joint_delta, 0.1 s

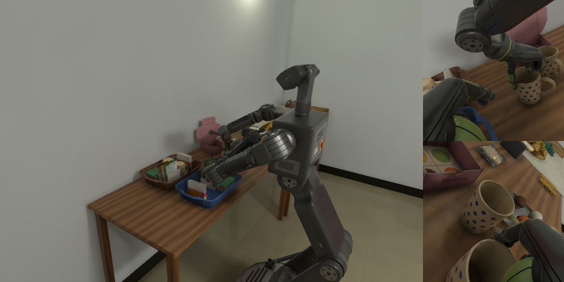R joints 84 32 -111 76 62 -91 134, 552 -298 88, 0 -1 -100, 14 -99 1, 77, tips 16 1 125, 23 96 127, 6 89 125, -10 40 61, -21 40 54. L joints 54 6 -79 117 11 -90 90, 380 -148 191, 11 -38 -92, -97 14 -18, 96, tips 15 9 124, 24 -103 125, 7 -103 125, -9 -40 66, -21 -39 59. Torso joints 459. Base. Camera -289 1166 830, 52 -78 -36, -83 -56 2

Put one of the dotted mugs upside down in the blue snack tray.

R506501503504503493497484t500520501i499494501m500485497r500501497l500500498 L498522516515512506497493t500493501i500502500m500503500r500500499l500500500 B500500500
